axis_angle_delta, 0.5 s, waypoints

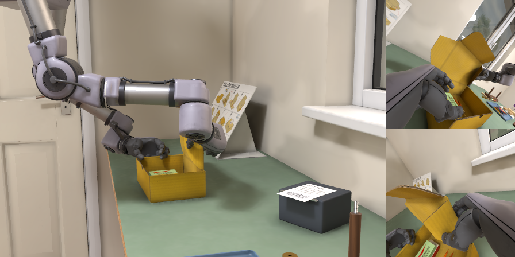R 442 -47 942, -41 74 -53, 87 49 0, 32, tips 14 23 124, 23 71 124, 5 70 124, -11 41 62, -27 38 56. L 301 95 879, 22 -94 -25, -97 -18 -16, 44, tips 20 -17 125, 23 -76 125, 5 -77 126, -11 -40 66, -27 -37 60. Base. Camera 432 -1254 1180, 0 99 -16, 100 0 -1

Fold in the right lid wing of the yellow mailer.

right position: 0.2 -2.1 -0.1; gripper: 5.8; thumb: 0.1 -1.4 0.1; index: 0.1 1.0 0.1; middle: 0.0 1.1 0.1; ring: 0.0 0.0 0.3; little: 0.0 0.0 0.3
left position: -0.5 -0.1 -1.1; rotation: 0.84 -0.54 0.03 0.7; gripper: 4.9; thumb: -1.8 0.5 -0.1; index: 0.0 0.0 0.0; middle: 0.0 0.2 -0.1; ring: 0.0 0.1 0.0; little: 0.0 0.0 0.0
base: 0.0 0.0 0.0
